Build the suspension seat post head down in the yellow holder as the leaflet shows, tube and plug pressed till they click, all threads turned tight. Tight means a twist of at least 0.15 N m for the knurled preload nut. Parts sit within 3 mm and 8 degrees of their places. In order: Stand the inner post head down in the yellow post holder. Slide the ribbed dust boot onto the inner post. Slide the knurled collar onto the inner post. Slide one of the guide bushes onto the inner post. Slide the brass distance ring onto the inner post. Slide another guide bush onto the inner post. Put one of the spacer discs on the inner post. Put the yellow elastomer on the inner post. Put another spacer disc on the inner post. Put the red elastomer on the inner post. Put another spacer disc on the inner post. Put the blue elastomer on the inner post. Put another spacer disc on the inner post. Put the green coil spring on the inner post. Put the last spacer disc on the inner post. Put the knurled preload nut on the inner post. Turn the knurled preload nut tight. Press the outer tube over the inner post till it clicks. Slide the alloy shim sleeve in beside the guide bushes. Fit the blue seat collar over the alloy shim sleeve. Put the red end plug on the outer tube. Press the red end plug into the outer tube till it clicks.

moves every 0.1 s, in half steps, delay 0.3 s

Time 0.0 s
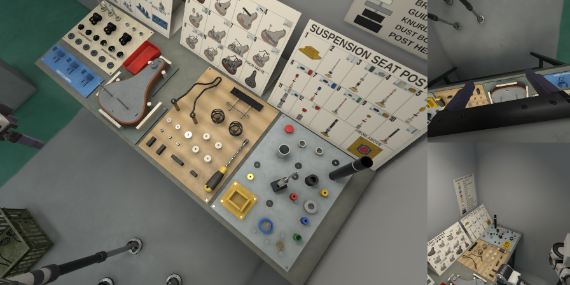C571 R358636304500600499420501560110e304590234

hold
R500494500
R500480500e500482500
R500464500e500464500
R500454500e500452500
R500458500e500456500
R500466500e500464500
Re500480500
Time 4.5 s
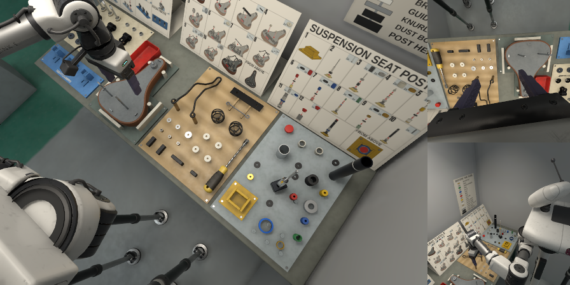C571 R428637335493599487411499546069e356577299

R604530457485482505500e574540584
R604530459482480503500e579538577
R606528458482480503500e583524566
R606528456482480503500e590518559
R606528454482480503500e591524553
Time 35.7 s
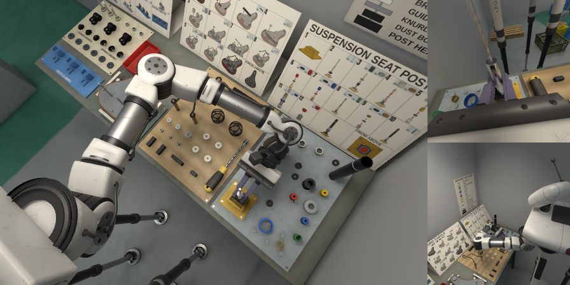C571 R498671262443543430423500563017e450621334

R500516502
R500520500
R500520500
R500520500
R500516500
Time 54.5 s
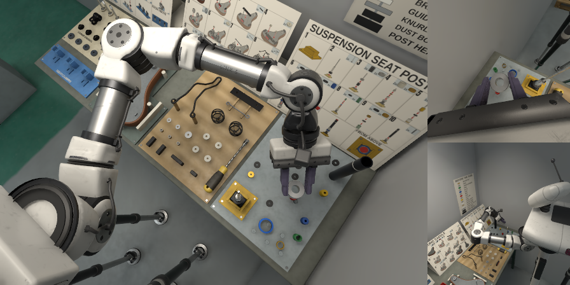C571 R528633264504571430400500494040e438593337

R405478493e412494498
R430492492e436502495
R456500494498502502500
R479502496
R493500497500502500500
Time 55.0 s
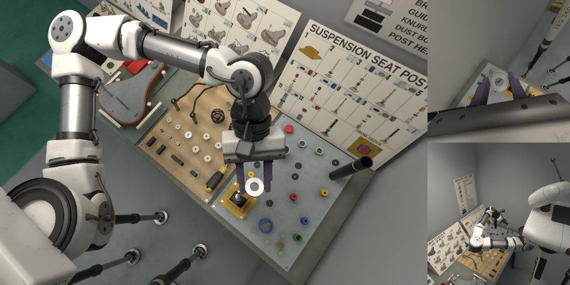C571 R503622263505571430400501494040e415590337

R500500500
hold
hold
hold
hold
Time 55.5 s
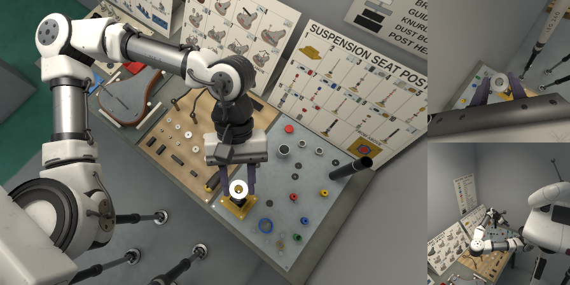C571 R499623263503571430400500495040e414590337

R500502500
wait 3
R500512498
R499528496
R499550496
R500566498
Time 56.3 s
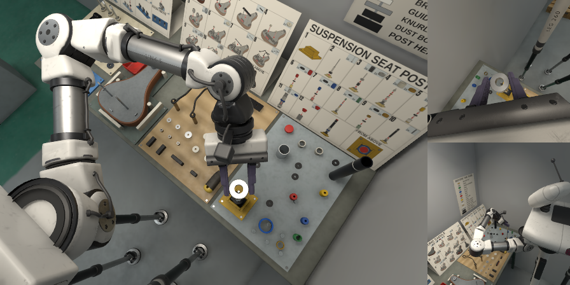C571 R499624263503571430400500495040e414591337

R500576498
R500578500e499530504
R500578500e499526504
R500578500e502526502
R500574500
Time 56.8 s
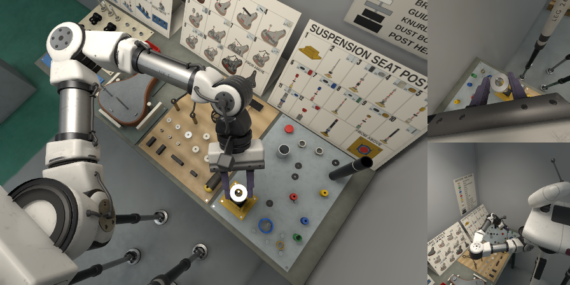C571 R499640262503571429400500495040e414599338

R498568502
R500548502
R500536500
R500532500
R500538500
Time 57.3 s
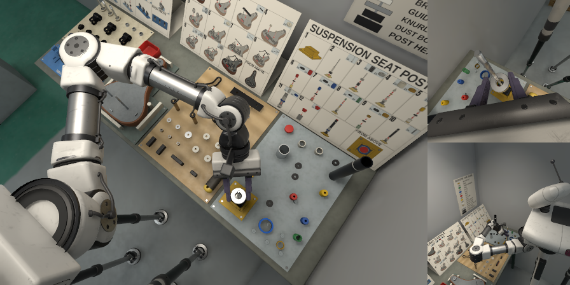C571 R499658262503570429400500495040e414606338

R500552500
R500564500e506524499
R498558500
R500540500
R500522500
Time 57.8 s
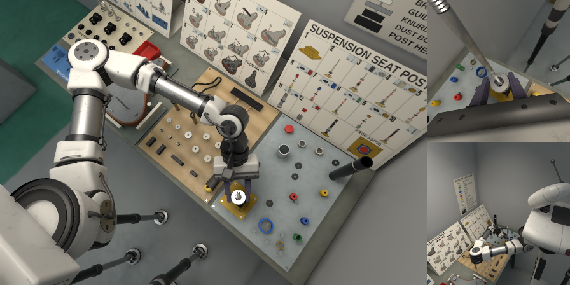C571 R499669262503570429400500495040e415612338

hold
hold
R500502500500500500514
hold
hold
hold
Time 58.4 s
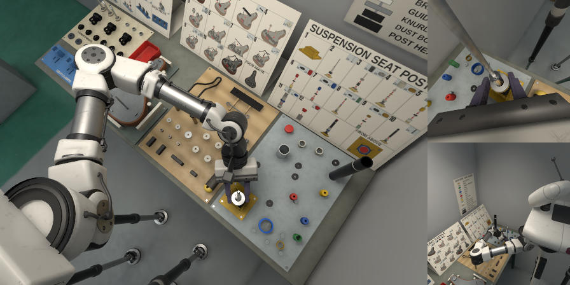C571 R499674261504570429400500495040e416614338

hold
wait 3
R499498514
R499498529
R502500555500498500500
R511500571500494500483
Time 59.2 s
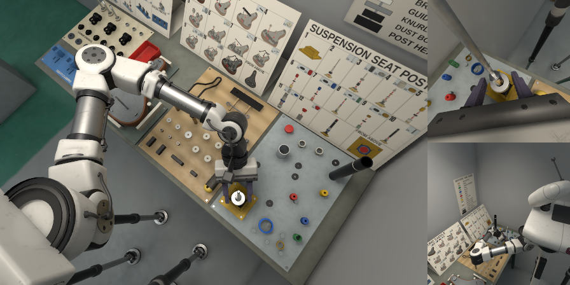C571 R499675262504570429400500495054e416614338

R529496582500490502500
R551492580500488502500e519494503
R574486572500488500500e540494505
R591482563502486500500e560492505
R597482556502486500500e570496504
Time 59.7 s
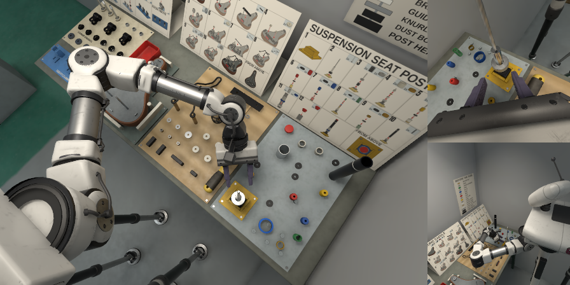C571 R503674278507570429400500490045e413615338

R601482551500484500500e573496501
R601488551500484498500
R603492551500484498500
R601502551500486500500
R599512551502486500500e579506486
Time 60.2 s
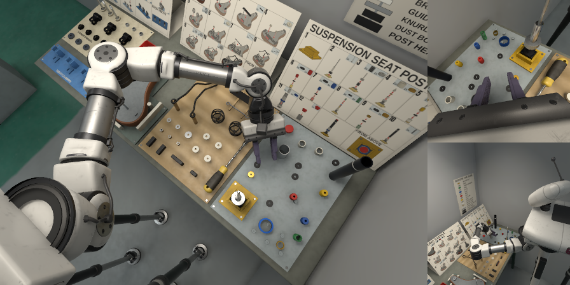C571 R526670293515571431402499478037e430614338

R590532547502484500500e572514483
R574548539502484500500e558526481
R549564526500488500500e540536483
R527570513500490498500e522536488
R509562504
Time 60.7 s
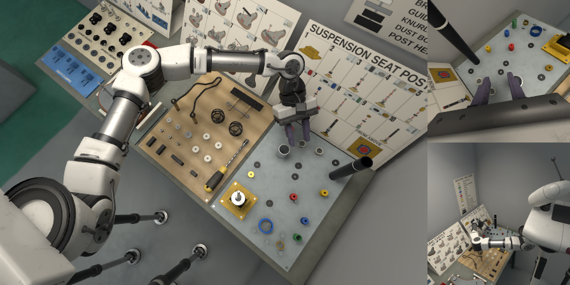C571 R550673306523571433406499466037e449618335

R500542500502496500500
R498520498
hold
R500502500
hold
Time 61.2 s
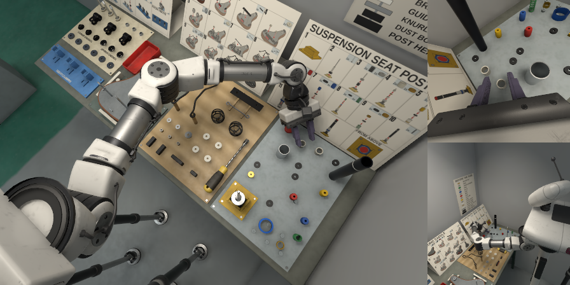C571 R555687308528571435408500461037e452625333

R500502500
R500512500
R502526498
R502534498
R502532500
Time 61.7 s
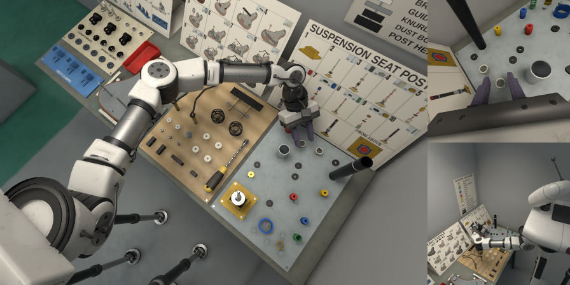C571 R555688308528571435408500461037e452625332

R500520502
R500508500
hold
R500500500500500500463
hold
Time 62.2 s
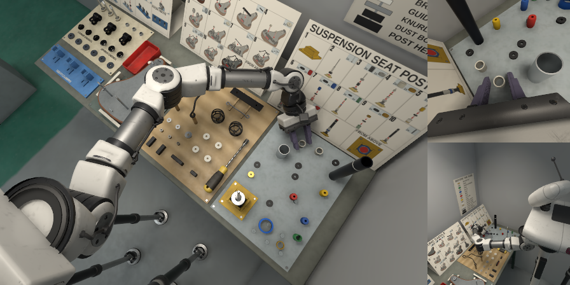C571 R555694308528571435408500461037e453629331

hold
hold
hold
hold
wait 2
R500486500
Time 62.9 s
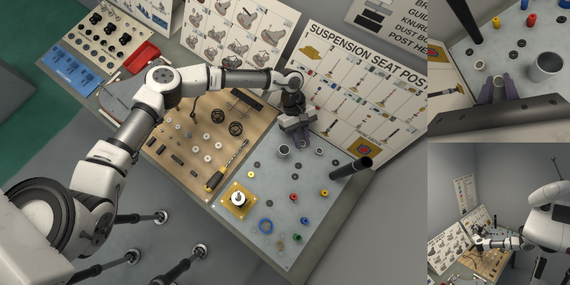C571 R555694308528571435408500461022e453629331

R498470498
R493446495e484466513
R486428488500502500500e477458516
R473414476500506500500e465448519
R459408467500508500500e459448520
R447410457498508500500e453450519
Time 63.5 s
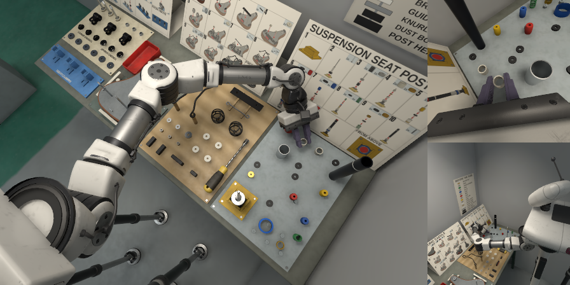C571 R554684307528571435408500461022e450623333

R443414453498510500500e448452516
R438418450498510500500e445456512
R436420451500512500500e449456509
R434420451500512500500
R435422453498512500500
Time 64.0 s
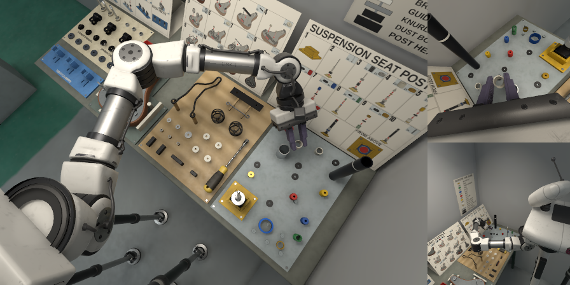C571 R541662296523571433405500467022e438610338

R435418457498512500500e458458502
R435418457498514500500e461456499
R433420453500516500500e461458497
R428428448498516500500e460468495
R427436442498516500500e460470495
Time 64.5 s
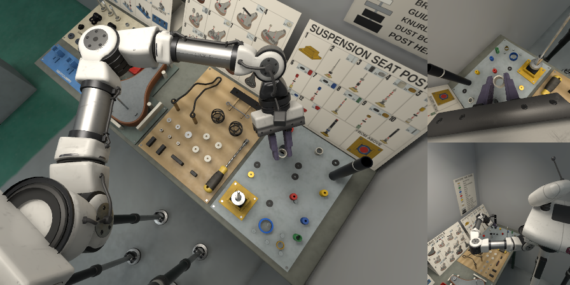C571 R524642285516571432403501477022e426599339

R423448437498516500500
R429460436498514500500
R438472440498512502500
R455484453500510502500
R472494468500508500500
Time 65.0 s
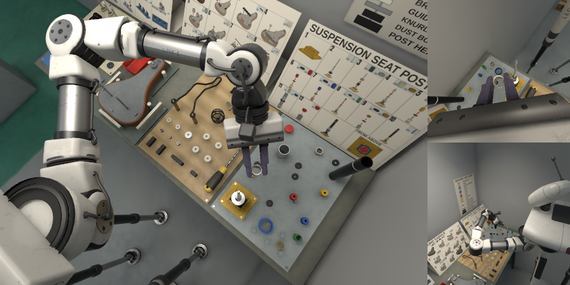C571 R506627270507571430401501490022e415592337

R487498484
hold
hold
hold
R501512496e500498500
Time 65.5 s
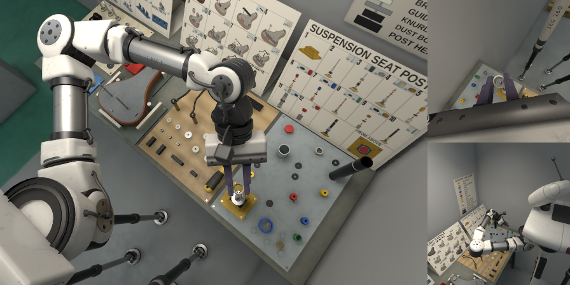C571 R499625263503571429400500495022e413592337

R501526494e502500500
R501546494
R500562498
R500572500
R500574500
R500574500
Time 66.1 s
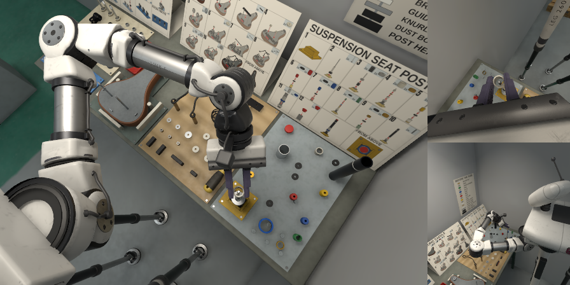C571 R499633262503571429400500495022e414594337

R500574500e504524501
R500574502
R500570502
R500554500
R500540500
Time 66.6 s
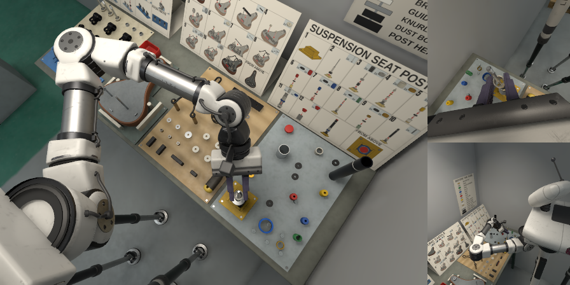C571 R499652262503571429400500496022e415603338

R500530500
R500530500
R500540500
R500550500
R500548500e508518499
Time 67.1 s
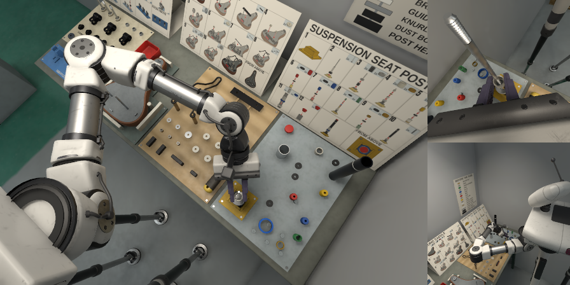C571 R499663261503571429400500495022e415608338

R500536500
R500518498
hold
R500504500
hold
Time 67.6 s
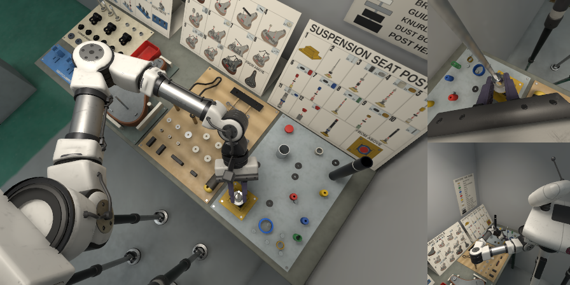C571 R499672261503570429400500495022e416612338

R500504500502500500515
hold
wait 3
R500500500500500500500
hold
hold
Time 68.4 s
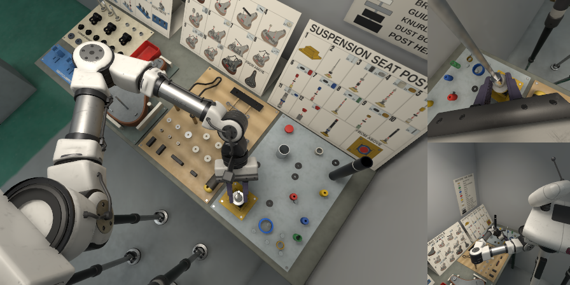C571 R499673261504571429400500495037e416612338

R500500512
R501498528
R509494549
R521488559
R537482548
R551478523500500500494
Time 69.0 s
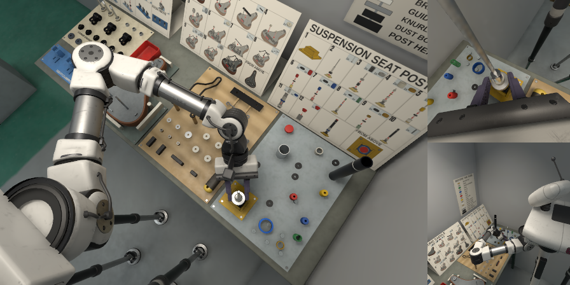C571 R499673265503571429400500495037e415613338

R563482487500502500500e570490504
R569488455500504500500e589494500
R566500425500504500500e601500494
R559514408500504500500e596506491
R549530402500504500500
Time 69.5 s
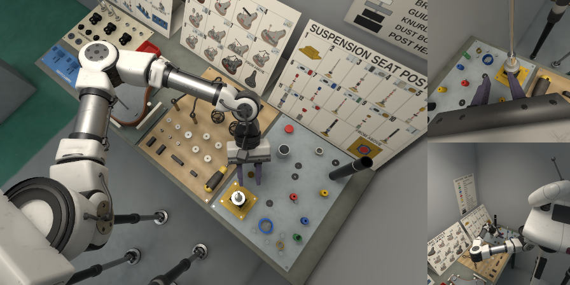C571 R511668271503571429400500496037e427611339

R541538399500504498500
R535546400500504498500
R529552403
R525554412500502500500e576524468
R521552425500502500500e565524468
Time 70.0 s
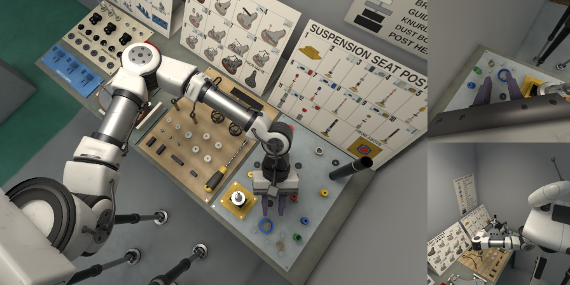C571 R524674247499571429400500501031e451616334

R515542447e546518475
R508530468
R504516487500500498500
hold
hold
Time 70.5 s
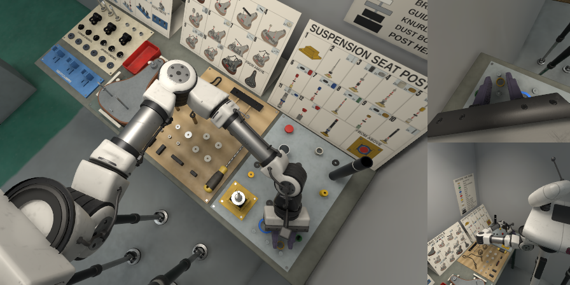C571 R530686229498571429400499503031e466622327

hold
R498512502
R498526502
R498534502
R498532502
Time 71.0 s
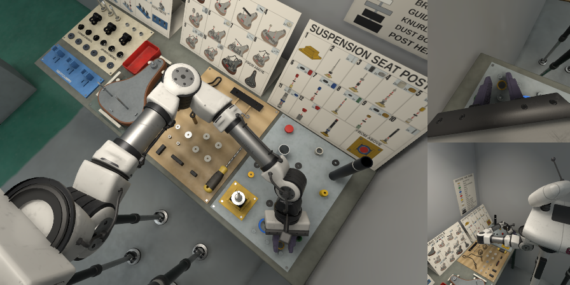C571 R530688228498571429400500503031e466623327

R498520502
hold
hold
R500500500500500500469
hold
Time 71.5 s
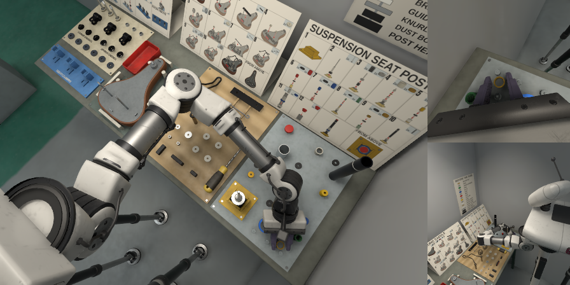C571 R529694228498570429400500503031e465627326

hold
hold
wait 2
R500488500
R500472500
R496444503e499462508
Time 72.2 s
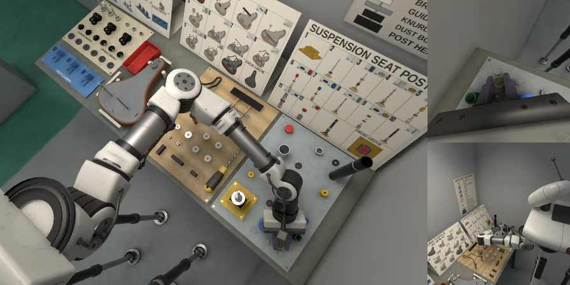C571 R529694228498570429400500503022e465627326

R491422508500498500500
R485406519500494500500
R481400528500492500500
R485394529500494500500e458438524
R492390524e470440516
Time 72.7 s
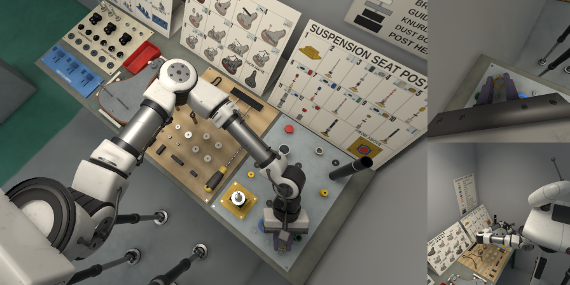C571 R528679230500571429400500501022e462617330

R495388519
R492390522
R481394530e465454508
R470402538498502500500e450462513
R456412549e435468514
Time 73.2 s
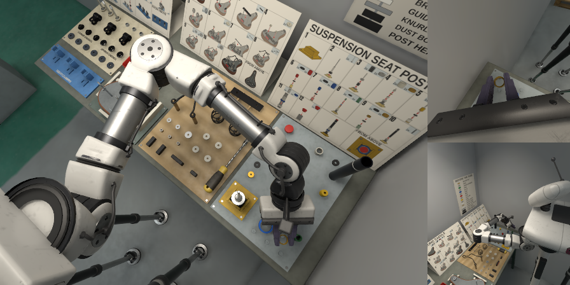C571 R525652237502571430400500498022e454603334

R448422558
R437436566500500502500
R429450568500498502500
R431466565500496500500
R435478558500496500500e405504501
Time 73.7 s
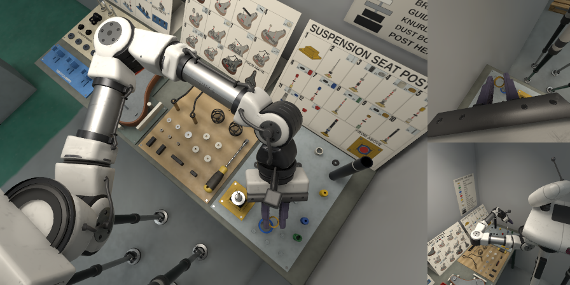C571 R514630250501571429400500498022e436595337

R451490543e429506499
R468498528500498502500e453506498
R486502513e480506500
Re496498499
R500502500
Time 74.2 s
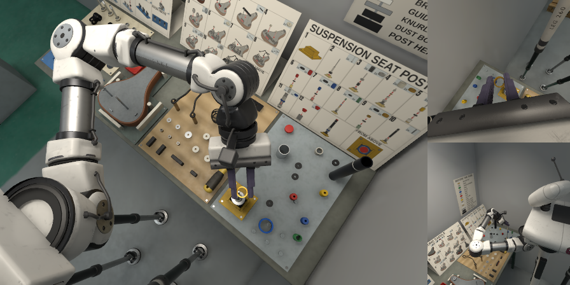C571 R500625262504571430400500495022e415596338

hold
R500502500
R500512498
R499528494
R501548496
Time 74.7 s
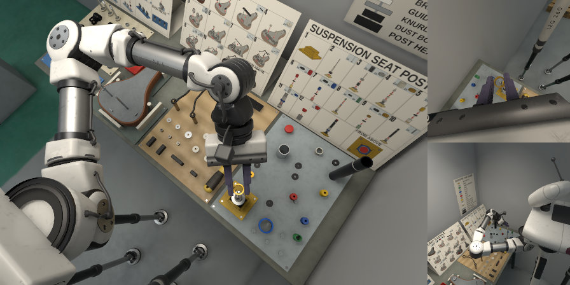C571 R499625263503571430400500495022e414596338

R502566498
R500576500
R498578500e492532501
R498578500e496528501
R500576500
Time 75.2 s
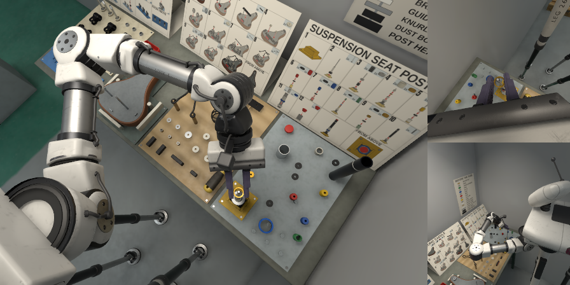C571 R499638262503571429400500495022e414603338

R500574502
R500568502
R500552500
R500538500
R500532500e502508500
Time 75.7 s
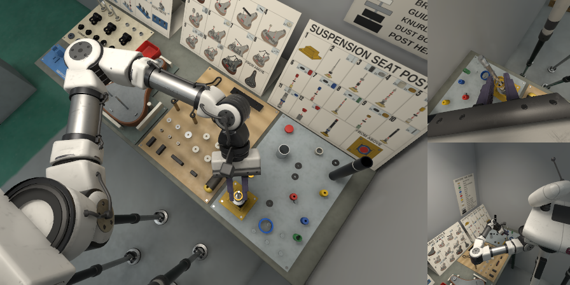C571 R499657262503571429400500495022e414611338

R500532500e500508500
R500532500e500510500
R500530500
R500520500
hold
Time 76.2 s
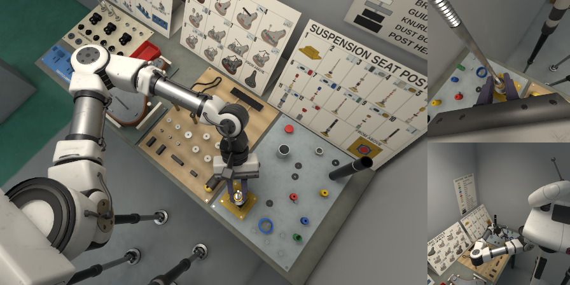C571 R499666262504571429400500495022e414615338

hold
R500502502500500500510
R498502502500500500509
hold
R500502500
hold
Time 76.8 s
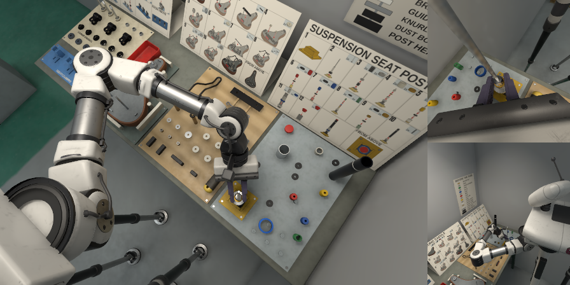C571 R499668262504570429400500495022e414616338

hold
hold
R499500514500500500506
R502500532500498500500
R512498557500494500500
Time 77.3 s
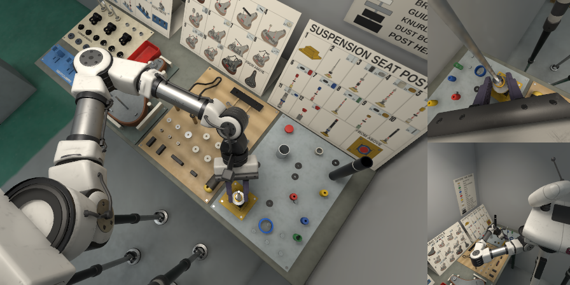C571 R499668262504571429400500495031e414616338

R527496572500490500500
R555496577500482500500e513494502
R582498571500476500500
R602502559500470500500
R611508551500468500500
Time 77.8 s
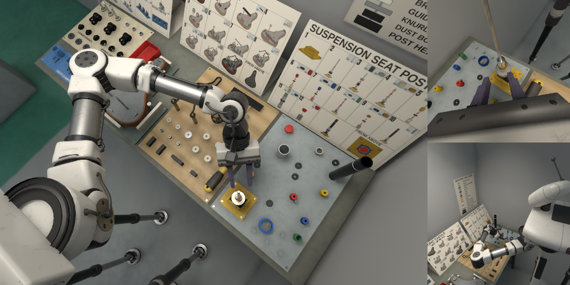C571 R504668276509571430401500488037e412617338

R614516546500470500500e565508500
R614522544500472500500e573504499
R613530542502472500500
R611536541502472498500
R611540539502474498500
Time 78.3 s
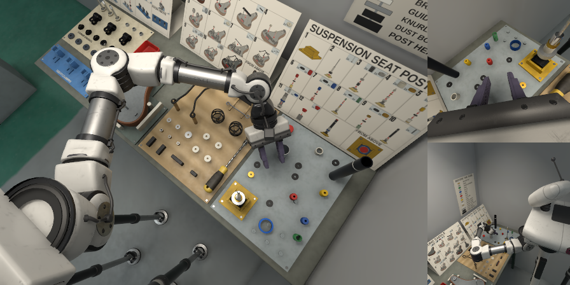C571 R532670289525570434407499463037e428618338

R608546537500476498500e580522481
R601548530500478500500e575520478
R588546525502480500500
R562538517502484500500
R538528509502490498500
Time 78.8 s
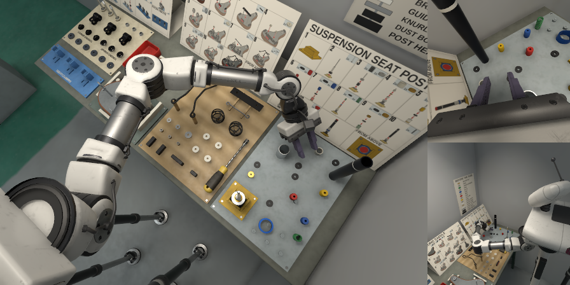C571 R559681299539570440417499445037e447623334

R519516503
R506506501500498500500
R502500500500498500500
hold
hold
